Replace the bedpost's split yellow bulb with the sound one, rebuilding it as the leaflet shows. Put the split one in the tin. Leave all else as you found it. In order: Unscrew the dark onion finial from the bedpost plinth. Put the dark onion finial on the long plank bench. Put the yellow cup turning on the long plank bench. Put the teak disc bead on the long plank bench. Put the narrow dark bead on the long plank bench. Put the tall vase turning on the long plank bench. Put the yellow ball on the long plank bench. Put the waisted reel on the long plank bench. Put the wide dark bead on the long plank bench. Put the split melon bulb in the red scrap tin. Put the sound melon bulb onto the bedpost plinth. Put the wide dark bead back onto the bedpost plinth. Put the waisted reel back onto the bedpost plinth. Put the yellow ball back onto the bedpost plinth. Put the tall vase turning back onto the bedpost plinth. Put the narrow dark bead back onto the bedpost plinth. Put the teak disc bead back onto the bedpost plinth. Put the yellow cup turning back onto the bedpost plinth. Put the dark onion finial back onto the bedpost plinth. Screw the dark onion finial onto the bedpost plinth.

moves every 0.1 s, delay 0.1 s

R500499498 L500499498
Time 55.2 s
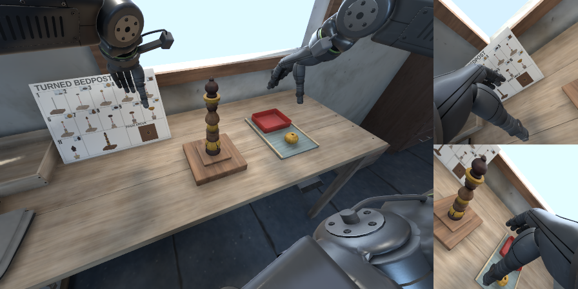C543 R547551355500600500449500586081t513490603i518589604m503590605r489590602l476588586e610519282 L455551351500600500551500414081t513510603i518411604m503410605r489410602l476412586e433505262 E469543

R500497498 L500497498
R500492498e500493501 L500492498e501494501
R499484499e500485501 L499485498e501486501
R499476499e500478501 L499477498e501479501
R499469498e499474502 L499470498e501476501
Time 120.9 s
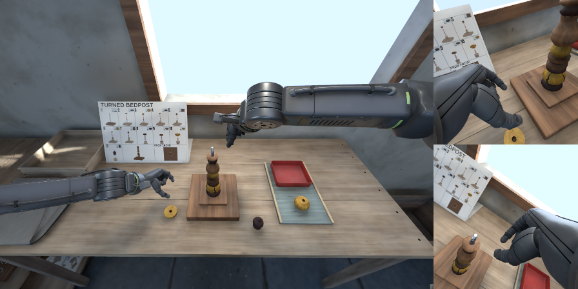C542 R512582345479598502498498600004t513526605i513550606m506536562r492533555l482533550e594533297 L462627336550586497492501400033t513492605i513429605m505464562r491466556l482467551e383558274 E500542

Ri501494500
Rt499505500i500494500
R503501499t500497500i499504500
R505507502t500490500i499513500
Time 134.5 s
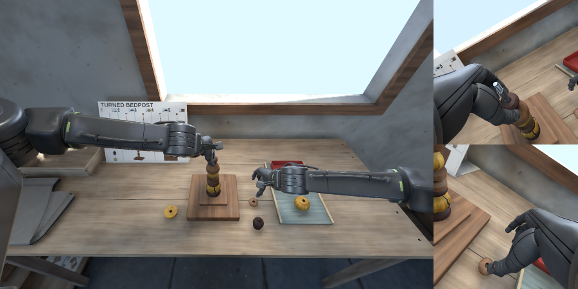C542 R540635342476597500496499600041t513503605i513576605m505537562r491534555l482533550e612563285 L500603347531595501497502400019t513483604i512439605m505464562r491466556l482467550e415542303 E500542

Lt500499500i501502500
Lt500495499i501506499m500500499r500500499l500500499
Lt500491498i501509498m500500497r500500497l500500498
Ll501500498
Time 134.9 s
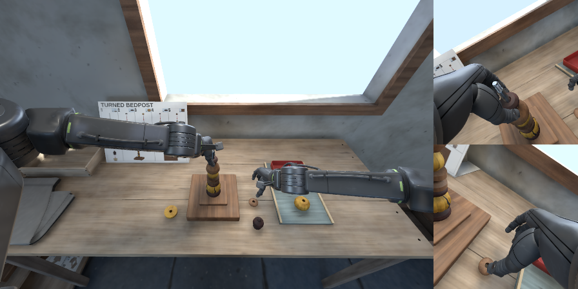C542 R540635342476597500496499600041t513503605i513576605m505537562r491534555l482533550e612563285 L500603348531595501497502400018t513483605i513441605m505464561r491466555l482467550e415542303 E500542

Lt501490498i501510498m500500497l501500498
Lm500500497r500500498l501500498
Lr500500498
Lm500500497r500500498l500500498
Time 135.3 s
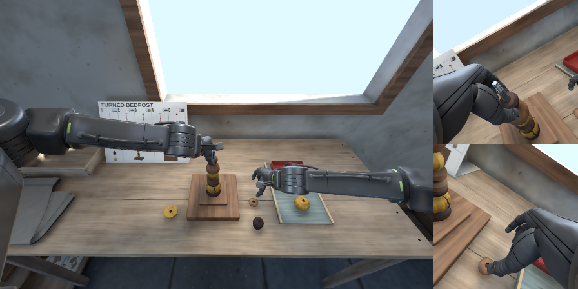C542 R540635342476597500496499600041t513503605i513576605m505537562r491534555l482533550e612563285 L500603348531595501497502400017t513482604i513442605m505464557r492466551l483467547e415542303 E500542

L499497499
L499494498m500500498r500500498l500500498
L499489498e499492498
L500483498m500499498r500499498l500499498e499487497
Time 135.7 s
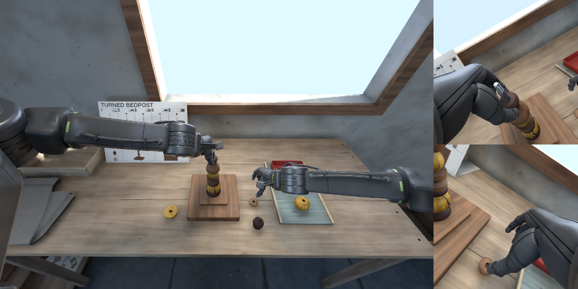C542 R540635342476597500496499600041t513503605i513576605m505537562r491534555l482533550e612563285 L500601347531595501497502400017t513482604i513442605m505464554r492467549l482467545e415541303 E500542

L500479498
L500475498
L500474499
L499473499r500499499l500499499
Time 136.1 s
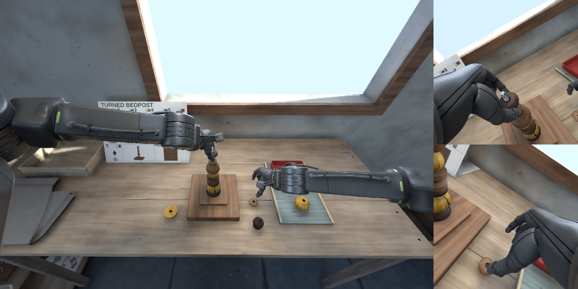C542 R540635342476597500496499600041t513503605i513576605m505537562r491534555l482533550e612563285 L500593347531595501497502400017t513482604i513442605m505463553r492466548l482466544e414536301 E500542

R499498499 L499471499
R498495500500500501500 L499469499
R495490500500500502500 L491470500e493485491
R493484501500500504500 L476474502500499500500e482489485
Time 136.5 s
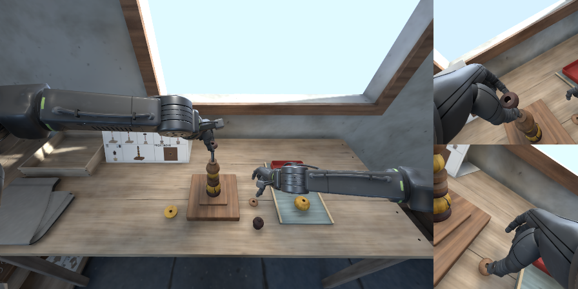C542 R539633342475597500496499600041t513503605i513576605m505537562r491534555l482533550e612562285 L499585347531595501497502400017t513482604i513442605m505463553r492465547l482465543e413532299 E500542

R489477502500500506500 L458487504500497500500e471498480
R486470503500500508500 L445506506499496499500e463510477
R483465504499500509500 L440523507499495499500
R483464505499500510500 L440536507499495500500
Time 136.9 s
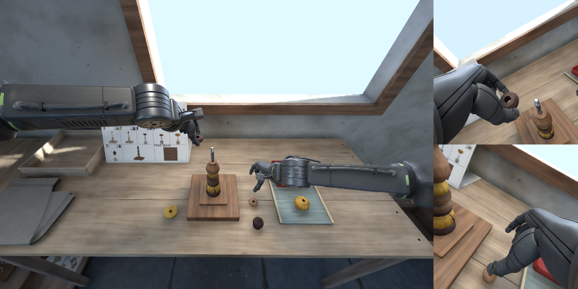C542 R534623344466594499497500600041t513503605i513576605m505537562r491534555l482533550e613559285 L482586350531595502501502400017t513482604i513441605m505463553r492465547l482465543e402533292 E500542

R483463505499500510500 L444545506499495500500
R483463504500501510500 L450552505499495501500
R484463504500501510500 L457558504499495501500e481528487
R485466504500500510500 L465563503e489527493
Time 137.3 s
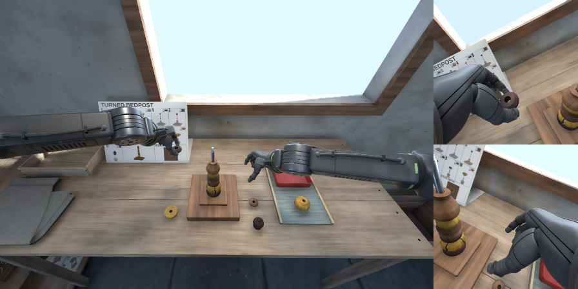C542 R529613345457590499497500600041t513503605i513576605m505537562r491534555l482533550e613556285 L467601352531595502506500400017t513482604i513441605m505463553r492465547l482465543e393543286 E500542

R486470503499500511500e498491502 L473566502500498500500
R486474503499500512500e498493502 L481569501
R484476503500500511500 L488571500
R480479502500500508500 L495572499
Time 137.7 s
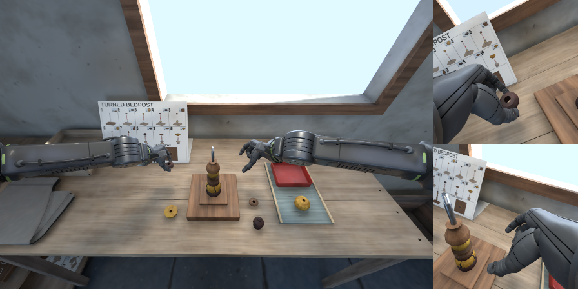C542 R523602347445583499497500600041t513503605i513576605m505537562r491534555l482533550e612553286 L459626354531595502508500400017t513482604i513441605m505463553r492465547l482465543e392553286 E500542

R474482501 L499573498
R467487501 L500573498e515543510
R465493500 L500568498e516542508
R466498499 L500559499e516536507
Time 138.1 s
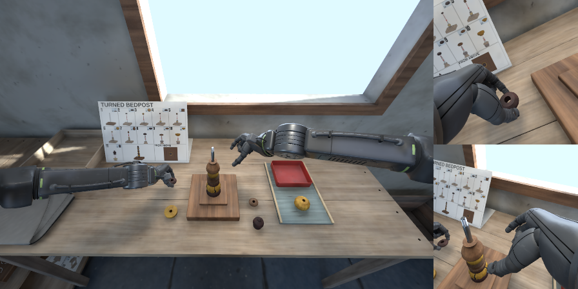C542 R514599348443582498497500600041t513503605i513576605m505537562r491534555l482533550e607552291 L459647353531595502508500400017t513482604i513441605m505463553r492465547l482465543e396567289 E500542

R473501498 L501546499
R481502498 L501532499
R489502498 L501519498
Lt502491499r500499499
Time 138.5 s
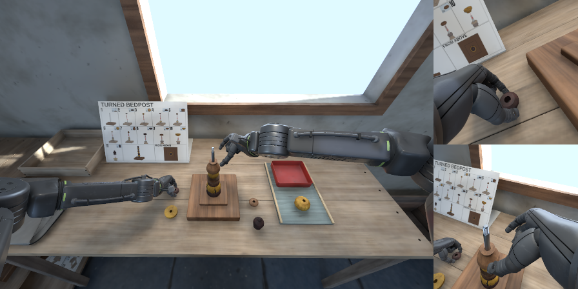C542 R507599348443582498497500600041t513503605i513576605m505537562r491534555l482533550e602553295 L459660353531595502508500400017t513482604i513441605m505463553r492465547l482465543e399575290 E500542

L501503499
hold
hold
hold
hold
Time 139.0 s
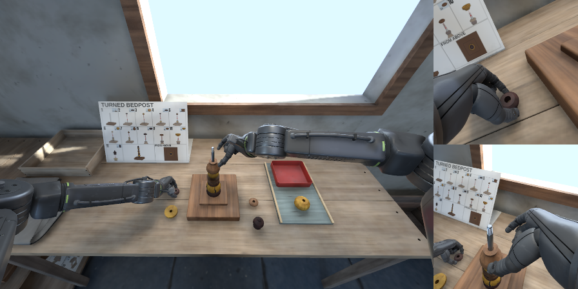C542 R506599348443582499497500600041t513503605i513576605m505537562r491534555l482533550e601553296 L459660354531595502508500400017t513482604i513441605m505463553r492464547l482465543e399575290 E500542

hold
hold
R501500500
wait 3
R492509499t500505500i500493500 L501501499t501495499i500505499
R484517499t500510500i500488500 Lt500499500i500501500
R483521499t500511500i500487500 Lt500501500i500499500
R488518499t500510500i500488500 Lt500502500i500498500
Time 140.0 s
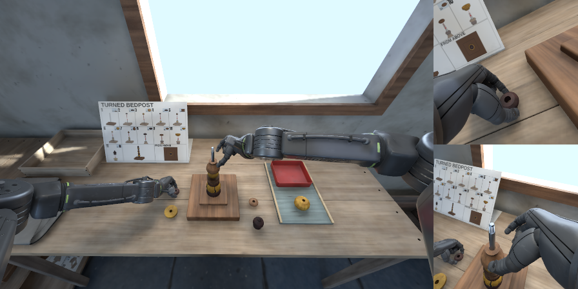C542 R503603348443582498497500600030t513509605i513567605m505537562r491534555l482533550e598556298 L459660354531595503508500400018t513482604i512441606m505463553r492464547l482465543e399575290 E500542

R494511499t500509500i500488500 Lt500503500i500498500
Rt500508500i500490500 Lt500504500i500497500
Rt500510500i500495500 Lt500510500i500490500m500501503r500501503l500500502
R500500499t500502499i500497499 Lt500518500i501482500m500500505l500501503
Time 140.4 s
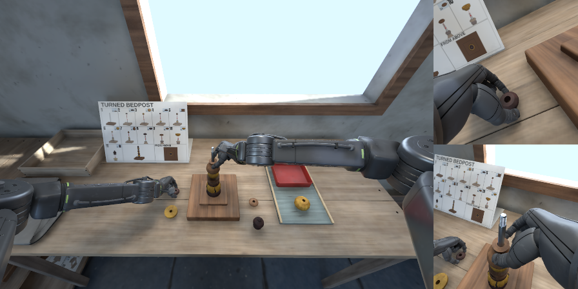C542 R501606348443582499497500600016t513518605i513556606m505537562r491534555l482533550e597559299 L459660354531595503508500400020t513484604i513439605m505463553r492464547l482465543e399576290 E500542

Rt500507498i501490497m500500498r500500499l500500499 Lt499525499i501475499m500500506r500502506l500502505
Rt501513496i503484495m500500497r500500497l501500498 Lt499526496i501474496m500500505r500500504
Rt501516496i502484495 Lt498521495i500489498m500500504r500500502l500500503
Rt501518496i502484495m500500497l501500498 Lt499508498i499501501m500500503r500500502l501500501
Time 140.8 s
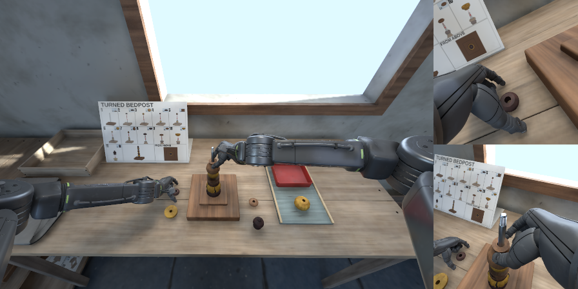C542 R501607348443582499497500600014t513519604i513554605m505537560r492534553l482533548e597559299 L459661353531595502508500400061t513511603i514410603m505463560r492466553l482467548e399576290 E500542

Rr500500498l500500498 Lt500494502i499507502l501500501
Rm500500497r500500498 Lt500490504l500500501
R500499498r500500498l500500498 L501498499t500491503r500500502l500500501
L501498499l500500501
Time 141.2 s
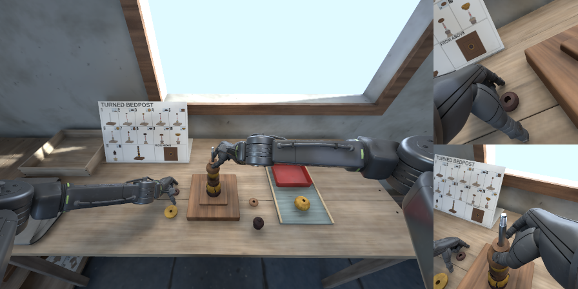C542 R501606348443582499497500600014t513519605i513554605m505537557r492533551l482533546e597559299 L459661353531595503508500400055t513508604i513418606m505463562r492466554l482467549e399576290 E500542

Ri503483494m500500498r500500498l500501498
Lt500495501i500501500
Lt500489502i500507501m500500498r500500498l500500498
Rm500501498r500501499l500501499 Lt500483502i500513501m500500497l501500498
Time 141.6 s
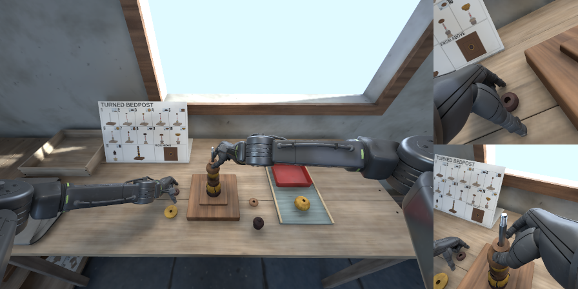C542 R501606348443582499497500600014t513519605i513554605m505537555r492533549l482534544e597559299 L459660353531595503508500400048t513503605i513422607m505463562r492466555l482467550e399576290 E500542

Lt500486501r500500497
R501496498e498496501 Lt500489501i500505500m500500497l501500498
R500490498e501492500 Lt500492499i500501499r500500498
R500477498t501516495r500501499e502484500 Lt500499499i500494499m500500497r500500498l500500498
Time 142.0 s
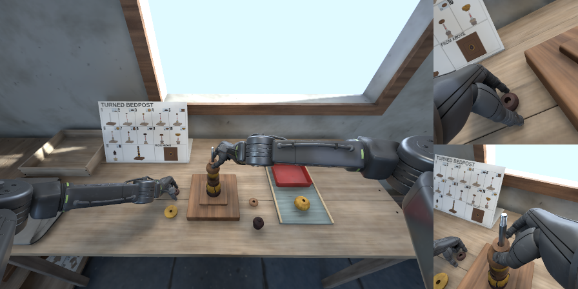C542 R501606348443582499497500600014t512520605i513555605m505538553r492534548l482535543e597558299 L459660353531595502508500400029t513492607i513437608m505463558r492466552l483467547e399575290 E500542

R500463498e501476499 Lt499503499i500489499r500500498l500500498
R500450498e502470498 L500498499t499507500i500486499m500500497r500500498
R501442498e503466496 L498495498t499508499i499487498l500499499
R501438498e500466496 L496488498t499507499i499490498m500499500r499499499
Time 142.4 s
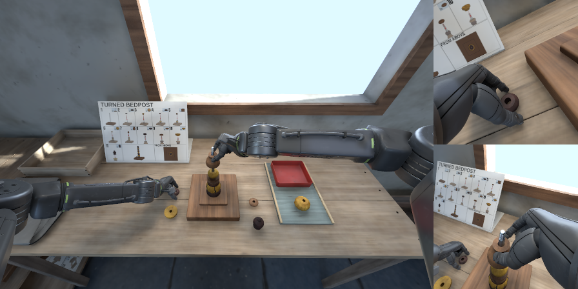C542 R501594347443582499498500600014t512520604i513554605m505538553r492535547l482535543e598549298 L459660353531595502508500400036t513495606i513429608m505463555r492466550l482467545e399575289 E500542

R501438498e500467495 L494479498t500509498i500489497m500501507r500501503l500501503
R508446501500501500500e504472492 L494471498t500507499
R510464502 L496475499m500500506
Lr500500502
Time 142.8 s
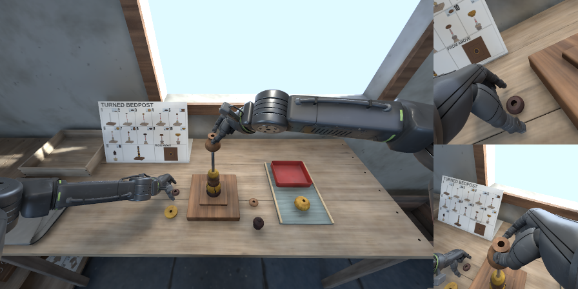C542 R503574348443582499498500600014t512519604i513554605m505538553r492535547l482535543e599539296 L457652353531595503508501400050t513505605i513421607m505464562r492467553l482468548e396570288 E500542

Ll500500502
hold
L500499499r500500501
hold
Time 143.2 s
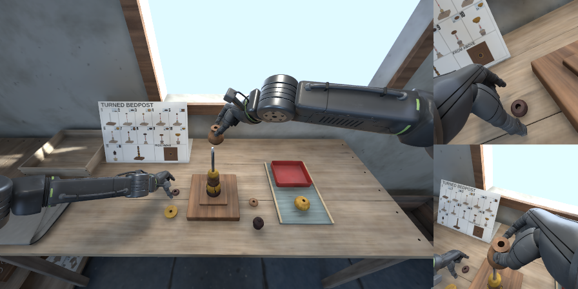C542 R503572348443582499498500600014t512519604i513554605m505538553r492535547l482535543e599539295 L457651353531595503508500400051t513505604i513420607m505463563r492467554l482468549e395569288 E500542

R504498500 L500498499r500499501
R514494504500501500500 L499494499
R527495509500503500500 L497487499
R543505515500505500500 L494476498
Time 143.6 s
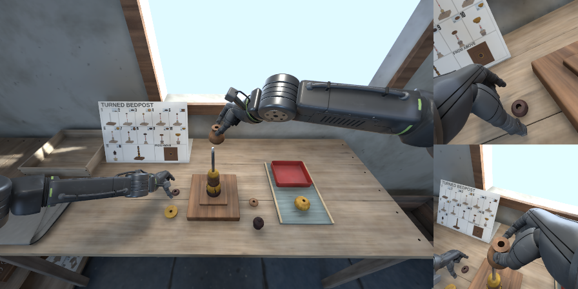C542 R506572349443582499499500600014t512519604i513554605m505538553r492535547l482535543e601539294 L457650353531595503508500400051t513505604i513420607m505463563r492466555l482468550e395568288 E500542

R553518519500506500500 L494465498
R558531521500507500500t503517496r500501499e529519478 L498456497
R557540520500507500500e526521479 L504453497
R553548519500507500500e520523483 L511456496500501498500
